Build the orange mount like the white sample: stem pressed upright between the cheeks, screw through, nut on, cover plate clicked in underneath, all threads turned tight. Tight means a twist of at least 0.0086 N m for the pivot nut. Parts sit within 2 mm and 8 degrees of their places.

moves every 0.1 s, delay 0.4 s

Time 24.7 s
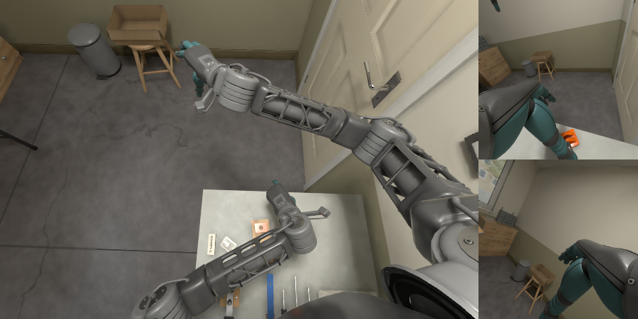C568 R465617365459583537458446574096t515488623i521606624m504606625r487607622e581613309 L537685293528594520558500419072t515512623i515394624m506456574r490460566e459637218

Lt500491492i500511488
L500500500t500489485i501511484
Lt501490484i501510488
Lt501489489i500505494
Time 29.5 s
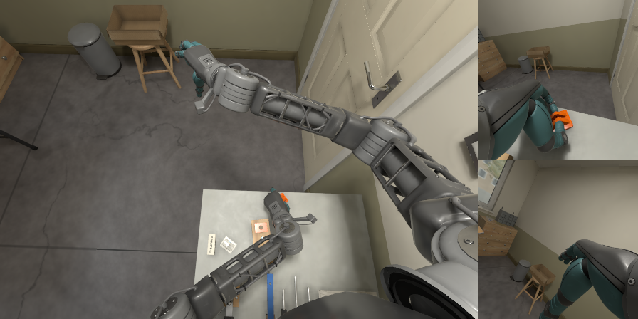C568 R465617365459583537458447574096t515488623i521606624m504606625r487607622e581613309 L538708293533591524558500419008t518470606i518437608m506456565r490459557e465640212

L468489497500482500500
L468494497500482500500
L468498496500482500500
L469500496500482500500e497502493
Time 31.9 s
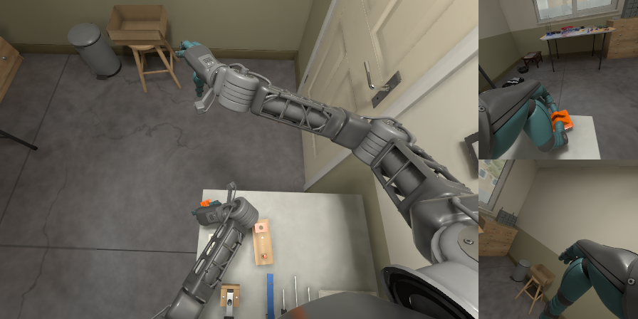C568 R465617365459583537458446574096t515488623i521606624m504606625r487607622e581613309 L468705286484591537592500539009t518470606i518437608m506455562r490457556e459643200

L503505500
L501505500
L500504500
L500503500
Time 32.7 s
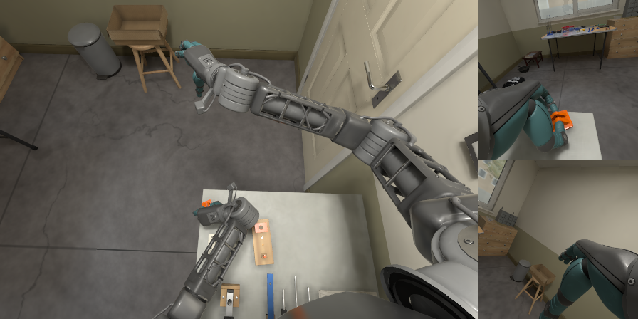C568 R465617365459583537458447574096t515488623i521606624m504606625r487607622e581613309 L469708286484592537592500539009t518470606i518437608m506455562r490457556e461643201

Li501506498
Lt500499499i501502499
Lt500501500i500499500
Lt500504500i500497500
Lt500506502i499495500
Lt499506501i499493500m500501505r500502504
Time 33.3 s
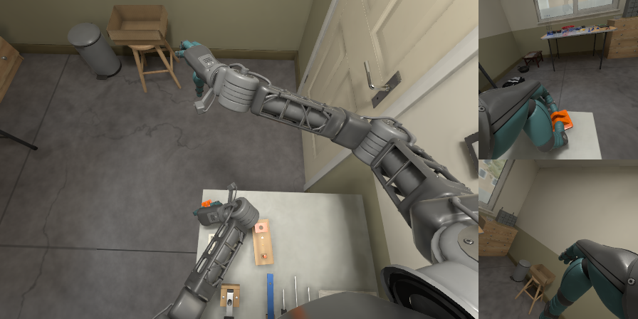C568 R465617365459583537458446574096t515488623i521606624m504606625r487607622e581613309 L469708286484591537592500539009t518470607i518437608m506455562r490457556e461643201

Lt499503500m500502507r500501505
Lt499501499m500502507r500501505
Lt500500499m500500506r500501506
Lm500500505r500501505
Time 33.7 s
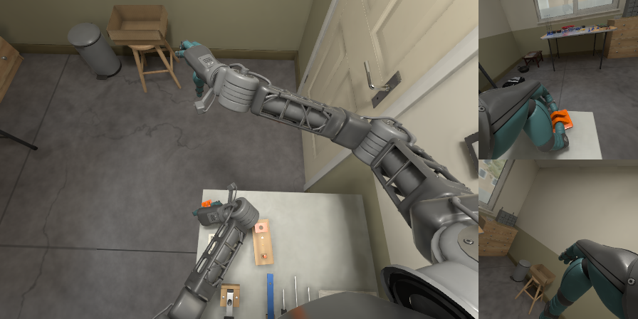C568 R465617365459583537458447574096t515488623i521606624m504606625r487607622e581613309 L469709286484592537592500539016t518475608i517433608m506455563r490457556e461643201

hold
Lr500500502
hold
hold
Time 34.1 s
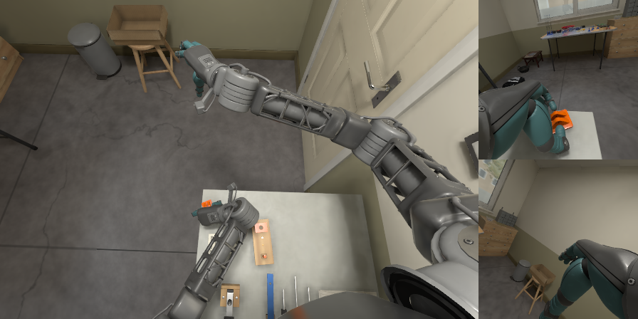C568 R465617365459583537458447574096t515488623i521606624m504606625r487607622e581613309 L469709286484592537592500539019t517477607i517429608m506457572r490459563e461643201

L500488500t500498499i500502499
L501476499500501500500t500496499i500505498m500500498r500500498
L506470498498506500500t500499500i500501500m500499500r500501500
L512470496497512500500t500497500i500503500m500500499r500500499e488500495
L517475495496516501500t500501500i500500501m500500501r500500501e487500496
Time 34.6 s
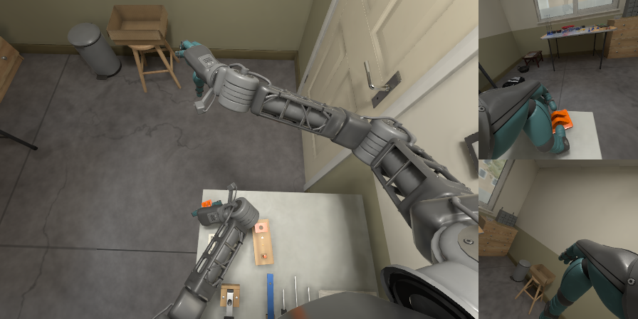C568 R465617365459583537458447574096t515488623i521606624m504606625r487607622e581613309 L469708286484592537592500539019t517477606i517429608m506457574r490459566e461643201

L518483494495517501500e489500496
L520490493495517501500t500501500i500499500e492501496
L520493492495517501500t500500501e492500496
L520496491495518501500
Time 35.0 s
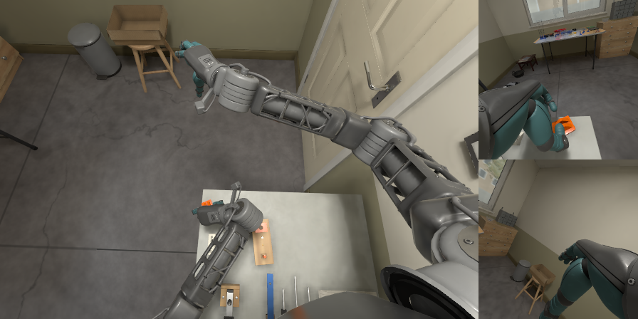C568 R465617365459583537458446574096t515488623i521606624m504606625r487607622e581613309 L473696285489593536596501528014t517474606i517433607m506456573r490460565e457644198

L520498490495518501500
L520499489495518501500
L520499488496517502500
L519499487496517502500
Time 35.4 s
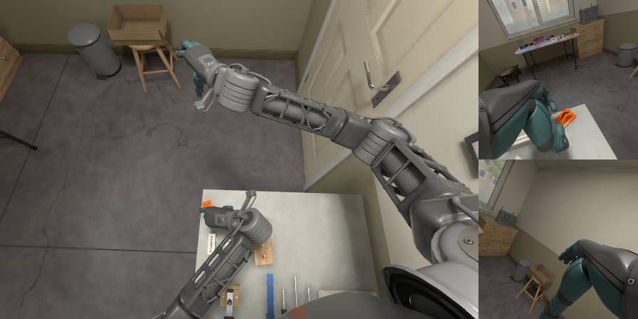C568 R465617365459583537458447574096t515488623i521606624m504606625r487607622e581613309 L481691282496595531600504502016t517475606i517432607m506457574r490460566e453644197

L519499486495517502500e491499499
L519498485495517502500
L519499484496518502500
L520499483496518501500
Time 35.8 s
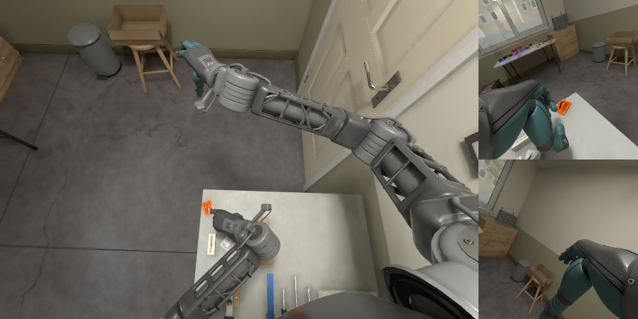C568 R465617365459583537458447574096t515488623i521606624m504606625r487607622e581613309 L491691276501597524596505473015t517475607i517432607m506457574r490460566e450644194

L519498482495517502500
L518498482495517502500
L519497481496518502500e492498501
L518497480496518502500e491498501
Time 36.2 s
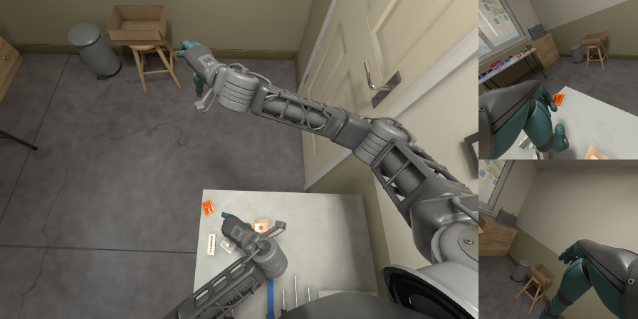C568 R465617365459583537458447574096t515488623i521606624m504606625r487607622e581613309 L499690270504598518587506451015t517475607i517432607m506457574r490460566e447643194

L517497479496517503500e493498500
L517497478497517502500e494499499
L517497477497518502500e494499500
L516496477496518502500e494499500
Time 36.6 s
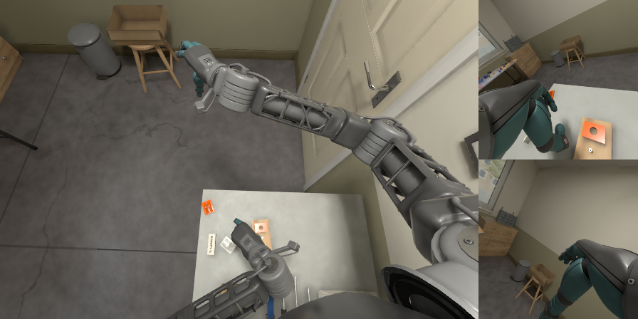C568 R465617365459583537458447574096t515488623i521606624m504606625r487607622e581613309 L507689261504599510571504430016t517475607i517432607m506456574r490460566e444643193

L516496477497517502500e495498500
L514501480498515502500
L510506484498512502500
L505510491
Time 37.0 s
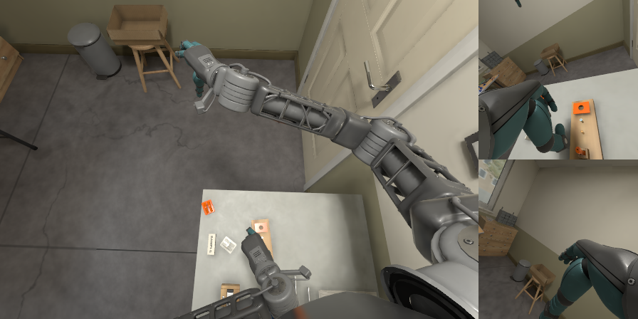C568 R465617365459583537458447574096t515488623i521606624m504606625r487607622e581613309 L514688252502600504550502413016t517475607i517432607m506456574r490460566e442642193

L502511497499502500500
L500507500
hold
hold
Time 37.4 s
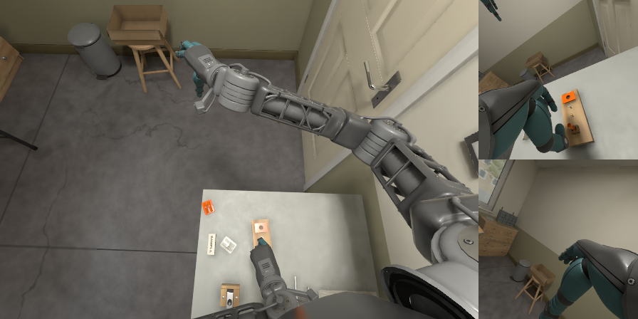C568 R465617365459583537458447574096t515488623i521606624m504606625r487607622e581613309 L520689244500600500532500405016t517475607i517432607m506456574r490460566e440642193

hold
L500506501500499500500t501498499
L500512502t500497499i500502499r500500499
L501514502501499500500t500498500i500503500r499500500
L501514501t500499500i500502500r500500499
